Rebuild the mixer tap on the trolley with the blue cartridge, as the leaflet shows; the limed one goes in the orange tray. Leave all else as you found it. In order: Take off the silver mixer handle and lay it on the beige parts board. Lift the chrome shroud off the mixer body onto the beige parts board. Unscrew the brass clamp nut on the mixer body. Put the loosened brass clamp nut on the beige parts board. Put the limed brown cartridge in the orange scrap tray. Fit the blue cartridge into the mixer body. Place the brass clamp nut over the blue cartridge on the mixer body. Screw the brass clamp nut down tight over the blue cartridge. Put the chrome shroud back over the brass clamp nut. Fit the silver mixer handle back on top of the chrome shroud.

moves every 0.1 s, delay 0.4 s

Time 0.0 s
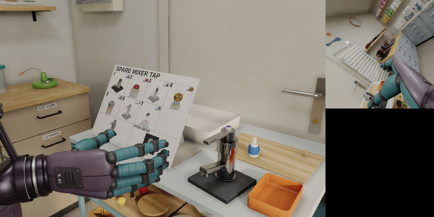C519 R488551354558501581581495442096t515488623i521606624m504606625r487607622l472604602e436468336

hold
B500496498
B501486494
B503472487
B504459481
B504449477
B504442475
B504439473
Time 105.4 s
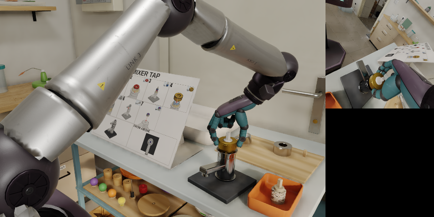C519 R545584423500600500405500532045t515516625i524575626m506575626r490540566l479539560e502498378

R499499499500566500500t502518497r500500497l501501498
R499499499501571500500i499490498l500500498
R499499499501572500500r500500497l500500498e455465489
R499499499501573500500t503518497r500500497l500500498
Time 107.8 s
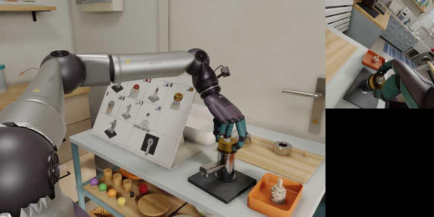C519 R545584423500600502558501419043t513517624i524575625m506575625r490543556l478542551e444534410

hold
hold
hold
R500500500499499500500t502509499i500495499m500495499
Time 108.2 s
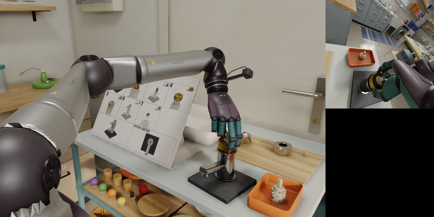C519 R545584423501600500515500401043t514517624i524575625m506575625r490543556l478542551e458535411

R500500500499495500500t499500500i500500501m500499500e496506501
R500500500499484500500t500498500i500502500m500502500
R500500500500470501500t500496500i500504500m500504500
R499499500500453501500t500493500i500507500m500508500r500499502l500499501
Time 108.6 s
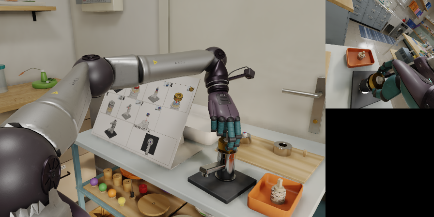C519 R545584423501600501513501401043t515517624i524575625m506575625r490543556l478542551e458535411

R499498499500440500500t500495500i500507500m500508500r500496503l500498504e440486494
R499499498499432500500i500504500m500505500r500499505l500499503
R499499498499429499500m500501500r500499503l501499506e450463484
R499499498499431499500r500501505
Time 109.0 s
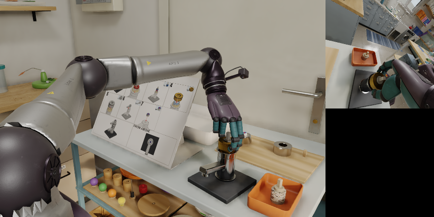C519 R545584424500600501533501406050t515513624i524579626m506579626r490543556l478542551e454536411

R499499498500434498500m500499500l501499504e487431473
R499499497500439498500
R499500497500444498500r500500502
R499500497500448498500
